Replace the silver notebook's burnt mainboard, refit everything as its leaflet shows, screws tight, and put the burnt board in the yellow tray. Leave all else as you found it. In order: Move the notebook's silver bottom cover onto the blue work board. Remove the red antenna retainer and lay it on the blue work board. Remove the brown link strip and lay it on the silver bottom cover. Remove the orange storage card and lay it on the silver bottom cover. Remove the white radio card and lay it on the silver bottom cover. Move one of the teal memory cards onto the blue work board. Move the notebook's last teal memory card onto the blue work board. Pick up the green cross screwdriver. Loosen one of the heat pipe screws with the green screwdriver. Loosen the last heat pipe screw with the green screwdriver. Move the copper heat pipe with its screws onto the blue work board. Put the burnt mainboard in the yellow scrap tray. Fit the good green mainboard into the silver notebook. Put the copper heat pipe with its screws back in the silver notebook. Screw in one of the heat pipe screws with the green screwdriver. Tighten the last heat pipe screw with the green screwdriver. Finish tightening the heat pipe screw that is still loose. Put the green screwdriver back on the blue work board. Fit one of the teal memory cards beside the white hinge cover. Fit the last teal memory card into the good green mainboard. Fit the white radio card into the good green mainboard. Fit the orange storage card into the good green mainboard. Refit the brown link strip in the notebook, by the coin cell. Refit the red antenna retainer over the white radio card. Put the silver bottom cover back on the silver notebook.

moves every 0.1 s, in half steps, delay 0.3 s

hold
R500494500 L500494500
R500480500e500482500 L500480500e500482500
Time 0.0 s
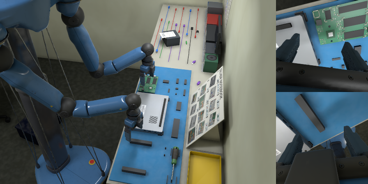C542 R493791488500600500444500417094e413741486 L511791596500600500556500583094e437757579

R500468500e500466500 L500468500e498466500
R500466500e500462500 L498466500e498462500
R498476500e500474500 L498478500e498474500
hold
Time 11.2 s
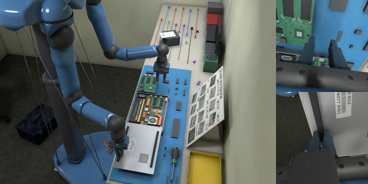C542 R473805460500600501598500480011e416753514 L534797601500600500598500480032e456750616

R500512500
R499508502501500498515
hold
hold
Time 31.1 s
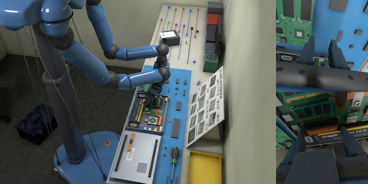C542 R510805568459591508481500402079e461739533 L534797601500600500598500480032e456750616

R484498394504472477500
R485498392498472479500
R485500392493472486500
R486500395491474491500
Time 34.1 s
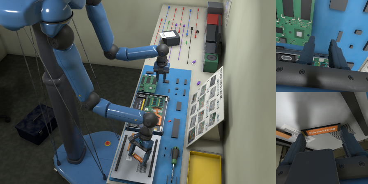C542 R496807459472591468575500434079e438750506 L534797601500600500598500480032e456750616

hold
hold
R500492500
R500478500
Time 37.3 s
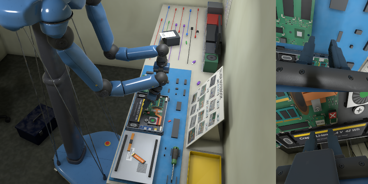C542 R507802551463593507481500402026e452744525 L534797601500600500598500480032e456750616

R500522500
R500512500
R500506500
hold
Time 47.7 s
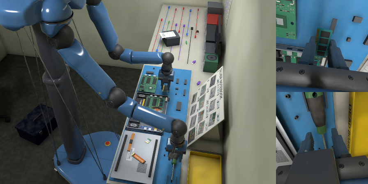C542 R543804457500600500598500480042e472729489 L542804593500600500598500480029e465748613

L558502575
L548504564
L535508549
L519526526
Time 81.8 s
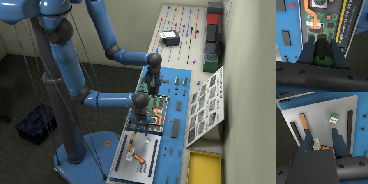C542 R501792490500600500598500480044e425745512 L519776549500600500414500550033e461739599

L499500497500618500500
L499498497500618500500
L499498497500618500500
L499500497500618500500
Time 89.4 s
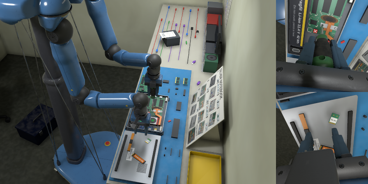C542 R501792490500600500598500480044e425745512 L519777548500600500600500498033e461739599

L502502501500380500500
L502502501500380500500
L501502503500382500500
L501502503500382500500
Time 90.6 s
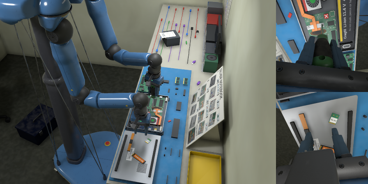C542 R501792490500600500598500480044e425745512 L519777549500600500411500545033e461739599

L498502499500390500500
L498502499500432500500
L498502499500476500500
hold
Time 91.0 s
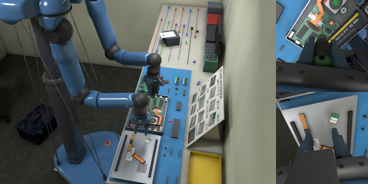C542 R501792490500600500598500480044e425745512 L519777549500600500409500459033e461740600

hold
L500496500
L500492500500508500500
L502492501500550500500
L502496501500596500500
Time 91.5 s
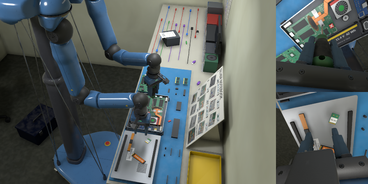C542 R501792490500600500598500480044e425745512 L519777549500600500419500441033e460740600

L502498501500614500500
L502500501500616500500
L503500499500618500500
L503498499500618500500
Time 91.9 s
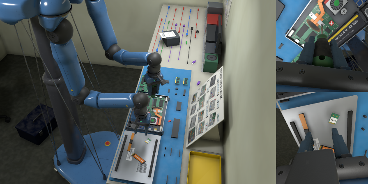C542 R501792490500600500598500480044e425745512 L519776549500600500401500486033e461740599

L501498498500618500500
L501498498500618500500
L502500496500618500500
L499500497500618500500
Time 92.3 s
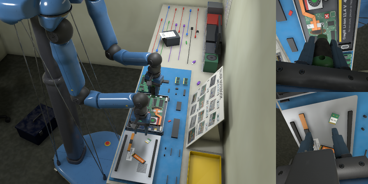C542 R501792490500600500598500480044e425745512 L520776549500600500427500568033e461739599

L499498497500618500500
L499498497500618500500
L497500497500618500500
L496500498500618500500
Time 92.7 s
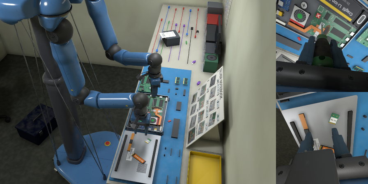C542 R501792490500600500598500480044e425745512 L520776548500600500496500600033e461739599

L498498499500618500500
L498498499500618500500
L496498500500618500500
L496500500500618500500
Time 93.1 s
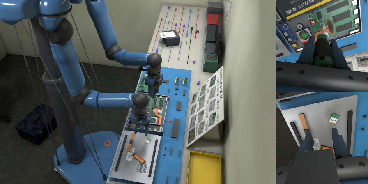C542 R501792490500600500598500480044e425745512 L519776548500600500576500565033e461739599

L497500501500618500500
L497500501500618500500
L498498504500618500500
L498498504500610500500
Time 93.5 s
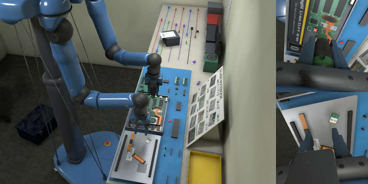C542 R501792490500600500598500480044e425745512 L519776548500600500598500481033e461739599

L499504502498568499500
L500508500498516499500
L500506500500454500500
L499504497500406500500
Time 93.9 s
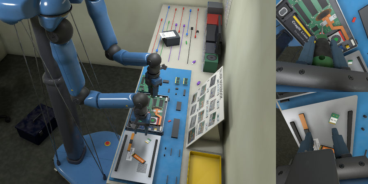C542 R501792490500600500598500480044e425745512 L518776548500600500549500413033e461739599

L501504498500386500500
L502502496500382500500
L503502499500380500500
L503502499500380500500
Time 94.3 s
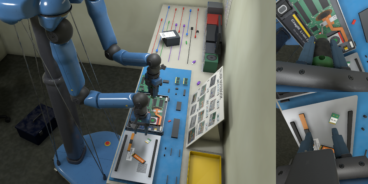C542 R501792490500600500598500480044e425745512 L518777548500600500577500436033e461740599

L504502500500380500500
L504502502500380500500
L504502502498380499500
L502502501500380500500
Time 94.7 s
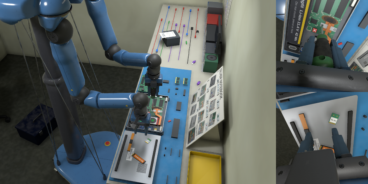C542 R501792490500600500598500480044e425745512 L519777548500600501598500520033e461739598

L502502501500382500500
L501502503500382500500
L501502503500380500500
L500502504500380500500
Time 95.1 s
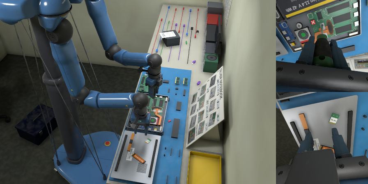C542 R501792490500600500598500480044e425745512 L519777548500600500545500589033e462739598

L498502504500382500500
L498502504500380500500
L498502504500380500500
L497502501500380500500
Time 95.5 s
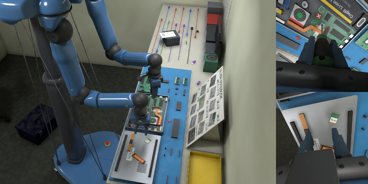C542 R501792490500600500598500480044e425745512 L520777549500600500469500595033e461739599

L497502501500380500500
L497502501500380500500
L497502501500382500500
L497502501500390500500
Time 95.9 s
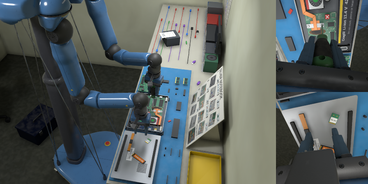C542 R501792490500600500598500480044e425745512 L519777549500600500406500535033e461740599

L498502499500430500500
hold
L500502500500496500500
hold
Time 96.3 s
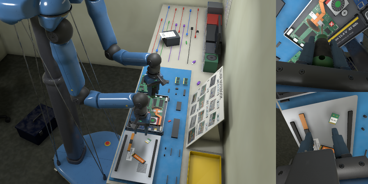C542 R501792490500600500598500480044e425745512 L519777549500600500413500450033e460740600

hold
L500498500
L500492500500508500500
L500492500500550500500
L502496501500594500500
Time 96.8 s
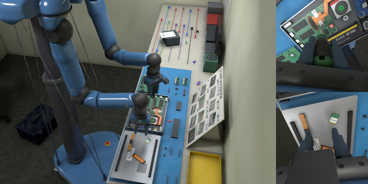C542 R501792490500600500598500480044e425745512 L519777549500600500419500441033e460740600

L502498501500614500500
L502498501500618500500
L503500499500618500500
L503500499500618500500
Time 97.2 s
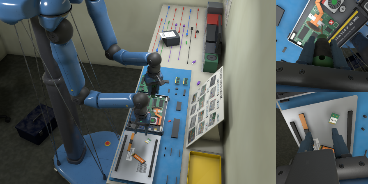C542 R501792490500600500598500480044e425745512 L519776549500600500401500485033e461740599

L501498498500618500500
L501498498500618500500
L501498498500618500500
L499498497500618500500
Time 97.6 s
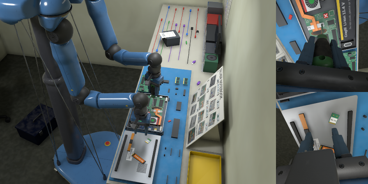C542 R501792490500600500598500480044e425745512 L519776549500600500427500568033e461739599

L499500497500616500500
L499500497500618500500
L499498497500618500500
L497498497500618500500
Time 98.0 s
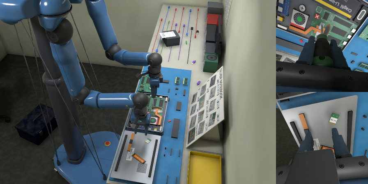C542 R501792490500600500598500480044e425745512 L520776548500600500508500600033e461739599

L496500498500618500500
L496500500500618500500
L497498501500618500500
L497498501500618500500
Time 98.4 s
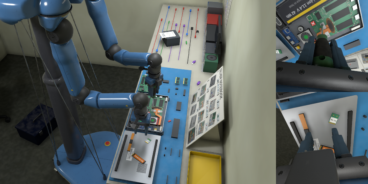C542 R501792490500600500598500480044e425745512 L519776548500600500583500556033e462739598

L497500501500618500500
L497500501500618500500
L497498501498618499500
L499500502498610499500
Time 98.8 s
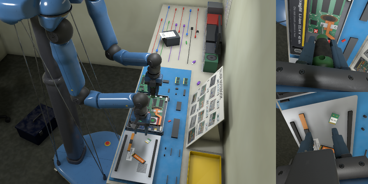C542 R501792490500600500598500480044e425745512 L519776548500600500596500471033e461739599

L499504502500570500500
L499508502500516500500
L500506500500454500500
L501502498500406500500
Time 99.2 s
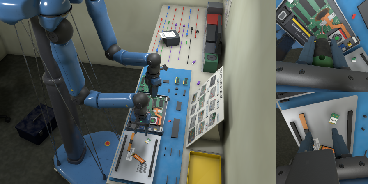C542 R501792490500600500598500480044e425745512 L518776548500600500543500410033e461739599

L501502498500384500500
L501502498500378500500
L503502499500378500500
L503502499500378500500
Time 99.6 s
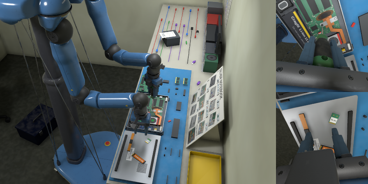C542 R501792490500600500598500480044e425745512 L518777548500600500583500444033e461739599

L504502502500376500500
L504504502500378500500
L504502502500380500500
L504502502500376500500
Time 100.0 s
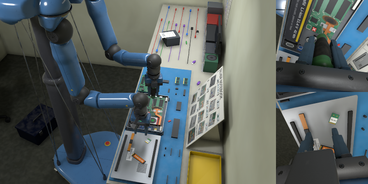C542 R501792490500600500598500480044e425745512 L519777548500600500598500519033e461739599

L503502503500370500500
L501502503500374500490
L501502503500376500490
L498502504500376500500
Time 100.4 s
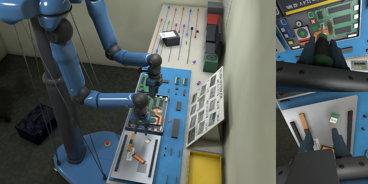C542 R501792490500600500598500480044e425745512 L519777548500600500548500588032e461739599

L498502504500376500500
L499502502500378500500
L499502502500378500500
L498502504500378500500
